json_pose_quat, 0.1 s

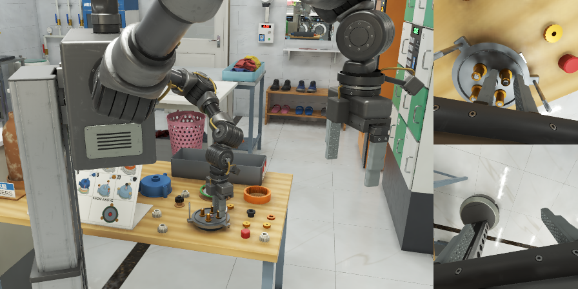R 416 -478 505, 0 0 -100, 0 -100 0, 110. L 391 228 53, 0 0 -100, 28 -96 0, 28. Base. Camera 30 -1045 765, 25 91 -33, 96 -26 1
{"right": {"position": [0.416, -0.478, 0.505], "rotation": [0.000, -1.000, 0.000, 0.000], "gripper": 0.110}, "left": {"position": [0.391, 0.228, 0.053], "rotation": [0.001, 0.990, 0.142, 0.001], "gripper": 0.028}, "base": [0.000, 0.000, 0.000]}

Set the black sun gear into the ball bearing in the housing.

{"left": {"position": [0.391, 0.229, 0.058]}}
